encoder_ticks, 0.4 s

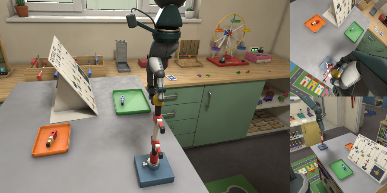R joints -70 50 91 38 81, 216 524 1054, -59 13 -80, 78 -16 -60, 24, tips 15 24 124, 24 63 126, 6 63 125. Torso joints 866. Base. Camera -160 721 1282, 81 -35 -47, -37 -93 4
1255,2616,3088,2486,2975,24,15,24,124,24,63,126,6,63,125,866,0,0,2048

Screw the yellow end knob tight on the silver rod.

1227,2585,3155,2454,3557,9,18,35,122,23,55,123,6,57,122,866,0,0,2048
